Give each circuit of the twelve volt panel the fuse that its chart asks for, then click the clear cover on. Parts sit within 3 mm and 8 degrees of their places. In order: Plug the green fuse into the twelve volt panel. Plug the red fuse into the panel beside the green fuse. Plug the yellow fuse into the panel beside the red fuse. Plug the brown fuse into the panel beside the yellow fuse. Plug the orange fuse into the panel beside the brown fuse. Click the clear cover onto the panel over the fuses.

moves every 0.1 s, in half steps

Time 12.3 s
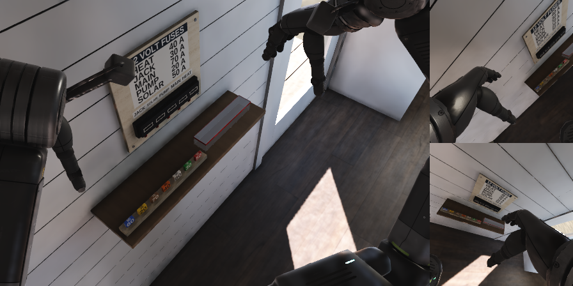C551 R534594365500600500440500580096t515488623i521606624m504606625r487607622l472604602e604601339 L447600324500600500561500420096t515512623i521394624m504394625r487393622l472396602e451602244

R501498498 L501498498
B500496504
B502485514
B504471529
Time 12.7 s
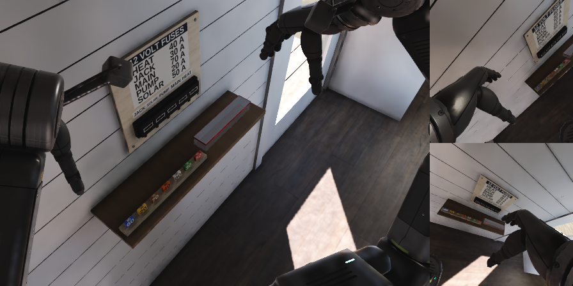C551 R533594366500600500438500578096t515488623i521606624m504606625r487607622l472604602e604601342 L447600322500600500563500422096t515512623i521394624m504394625r487393622l472396602e452602245

B506458541
B507450549
B508446553
B508447552
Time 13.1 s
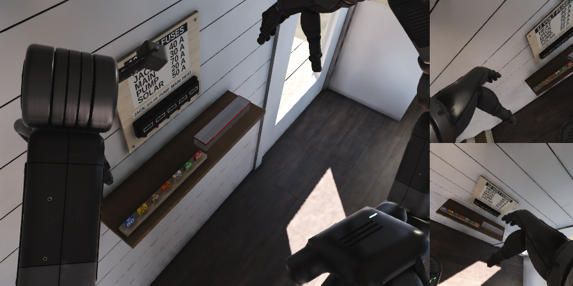C551 R534594379499600500429500570096t515488623i521606624m504606625r487607622l472604602e606602363 L454600325500600499571500430096t515512623i521394624m504394625r487393622l472396602e468602247

B507452548
B505463538
B503477524
B501490510
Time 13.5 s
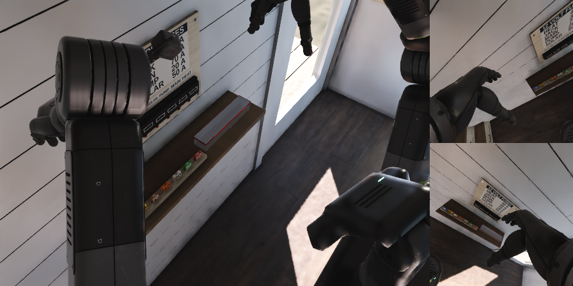C551 R531595389500600499421500561096t515488623i521606624m504606625r487607622l472604602e604601380 L458600326500600499579500439096t515512623i521394624m504394625r487393622l472396602e481602249

hold
hold
hold
hold
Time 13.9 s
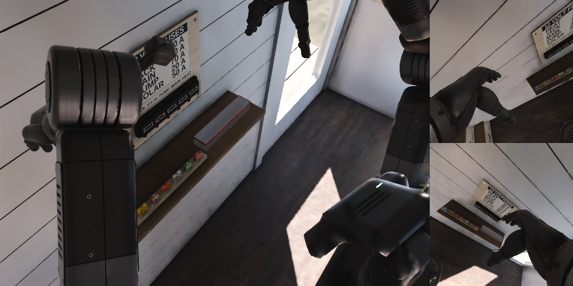C551 R530594387500600500421500561096t515488623i521606624m504606625r487607622l472604602e604601381 L457600324500600500579500439096t515512623i521394624m504394625r487393622l472396602e481602249

hold
hold
hold
hold
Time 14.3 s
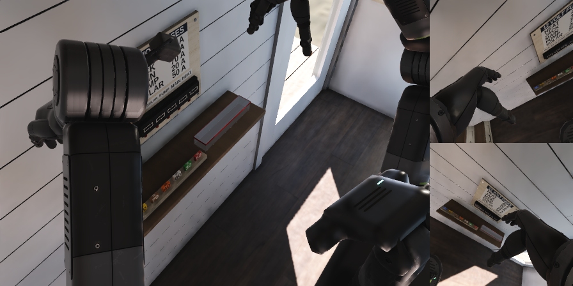C551 R531594388500600500421500561096t515488623i521606624m504606625r487607622l472604602e605601381 L458600326500600499579500439096t515512623i521394624m504394625r487393622l472396602e481602250

hold
R503498500
R509498501502500501500
R518500505506500502500e525498493
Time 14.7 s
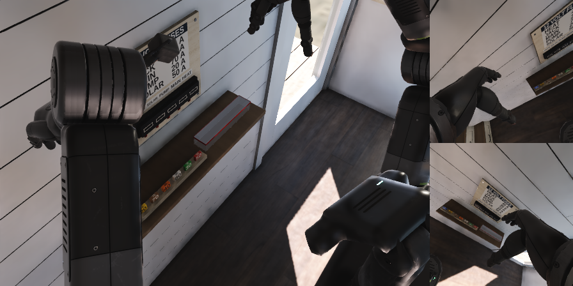C551 R532594388499600500421499561096t515488623i521606624m504606625r487607622l472604602e605601381 L457600325500600500579500439096t515512623i521394624m504394625r487393622l472396602e481602250

R526500508508500503500e541498487
R535502510509500504500e553500483
R541506514509500504500e560504484
R549512517509498504500e570508481
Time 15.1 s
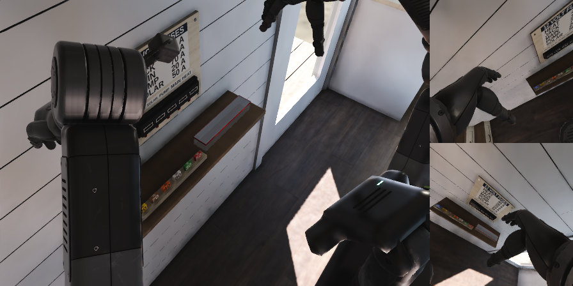C551 R538596391497600507421494561096t515488623i521606624m504606625r487607622l472604602e615602379 L457600325500600500579500439096t515512623i521394624m504394625r487393622l472396602e481602250

R554518523508498506500e578514479
R558526526505498506500e582520477
R559536527503496507500e585528476
R560544525500494507500e585534479
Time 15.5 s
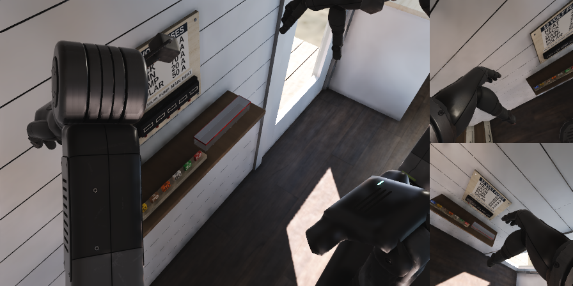C551 R550602396493599510420488559096t515488623i521606624m504606625r487607622l472604602e631605374 L458600325500600500579500439096t515512623i521394624m504394625r487393622l472396602e481602250

R557552523496492509500e584542481
R551556521495490511500e579548485
R545562517491490513500e572554487
R535562512491488513500e565554492
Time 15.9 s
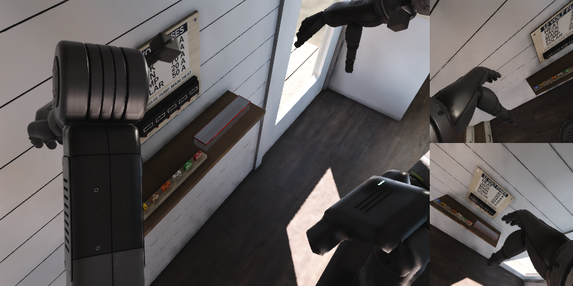C551 R560613400484599504417484554096t515488623i521606624m504606625r487607622l472604602e646615371 L458600325500600500579500439096t515512623i521394624m504394625r487393622l472396602e481602250

R525562506488488514500e556554493
R517558500489486512500e547550496
R509554494489488512500e538548498
R503544492492488511500e532542500
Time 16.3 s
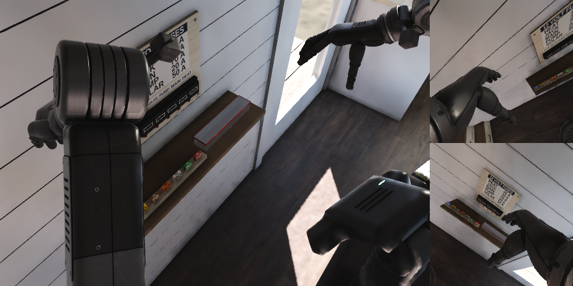C551 R563624400476597496415481548096t515488623i521606624m504606625r487607622l472604602e656625370 L458600325500600500579500439096t515512623i521394624m504394625r487393622l472396602e481602250

R501536491492490511500e524536500
R499526492494492508500e516526501
R497516493495496504500e509516501
Re504506501
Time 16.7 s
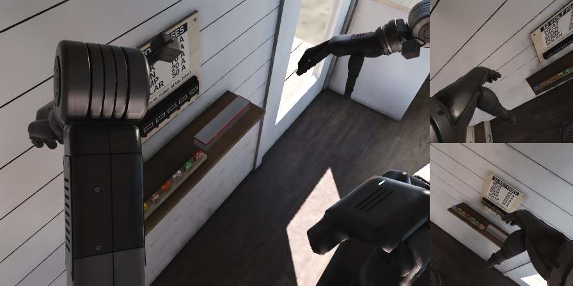C551 R563630399471595490413478545096t515488623i521606624m504606625r487607622l472604602e660631371 L458600325500600500579500439096t515512623i521394624m504394625r487393622l472396602e481602250

R497500498500498500500
hold
hold
hold
hold
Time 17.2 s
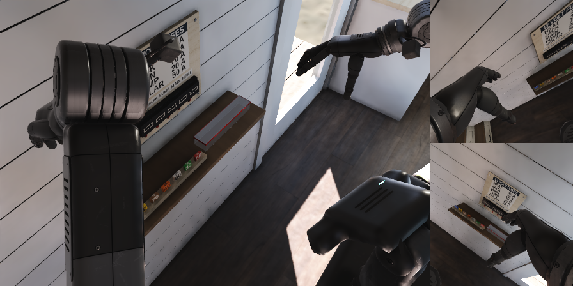C551 R563630399471595490413478544096t515488623i521606624m504606625r487607622l472604602e660631371 L458600325500600500579500439096t515512623i521394624m504394625r487393622l472396602e481602250

hold
R497498498
R495498497
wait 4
Rr500498500
Ri501500500m501500500r500475500l501490505
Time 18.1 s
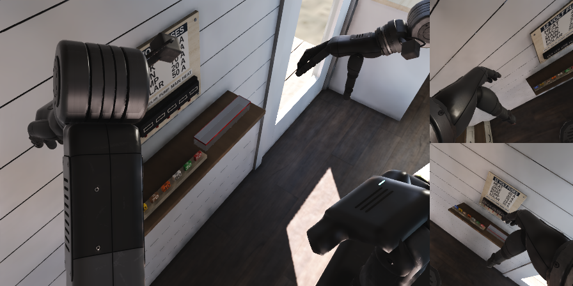C551 R563630398471595490413478544096t515488623i521606624m504606625r487606622l472604602e660631371 L458600325500600500579500439096t515512623i521394624m504394625r487393622l472396602e481602250

Ri502500500m502500500r501445484l504460505
Rr502440459l507437484
Ri502500500r503460446l506447458
Rr501486460l503474456
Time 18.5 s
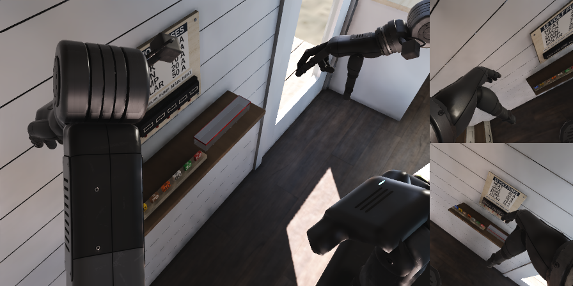C551 R563630398471595490413478544096t515488623i523605624m506606625r489546595l477552600e660631371 L458600325500600500579500439096t515512623i521394624m504394625r487393622l472396602e481602250

Rr501498482l501496471
hold
R493500500t500503501i500494501m500497500r500500498l500500495
R481510499501504496500t500509501i500488501m500491500r500500499
